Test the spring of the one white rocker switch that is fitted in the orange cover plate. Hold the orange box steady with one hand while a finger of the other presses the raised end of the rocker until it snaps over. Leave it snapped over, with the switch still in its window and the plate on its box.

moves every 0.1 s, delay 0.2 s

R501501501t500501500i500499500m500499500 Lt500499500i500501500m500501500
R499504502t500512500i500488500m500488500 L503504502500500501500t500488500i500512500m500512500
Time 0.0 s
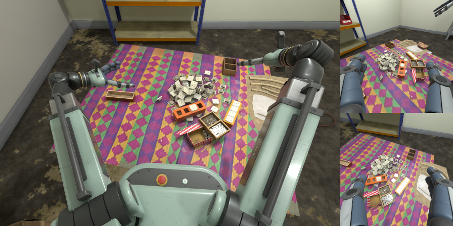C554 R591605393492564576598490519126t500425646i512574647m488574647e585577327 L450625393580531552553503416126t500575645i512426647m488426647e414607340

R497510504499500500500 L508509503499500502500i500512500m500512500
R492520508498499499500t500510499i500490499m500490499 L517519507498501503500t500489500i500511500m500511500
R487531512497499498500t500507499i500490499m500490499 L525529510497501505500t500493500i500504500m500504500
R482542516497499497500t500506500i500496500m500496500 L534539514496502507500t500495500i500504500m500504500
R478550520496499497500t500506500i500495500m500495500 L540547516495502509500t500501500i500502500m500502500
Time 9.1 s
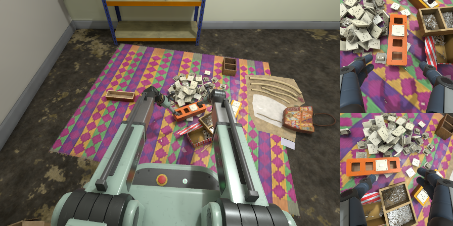C554 R558697415500582557592477532090t500446646i512553647m488553647e555641357 L508712414552582524539502408101t500559645i512441647m488442647e473654376

hold
hold
hold
R501501500
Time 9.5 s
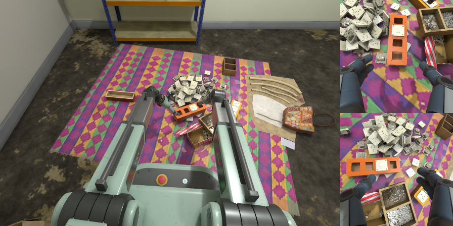C554 R558697415500582557592477532090t500446646i512553647m488553647e555641357 L508712414553582524539502408101t500559645i512441647m488442647e473654376

hold
hold
hold
hold
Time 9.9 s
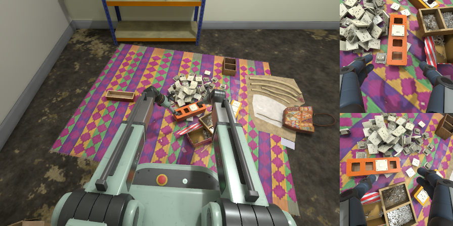C554 R558697415500582557592477532090t500446646i512553647m488553647e555641357 L508712414553582524539502408101t500559645i512441647m488442647e473654376

done
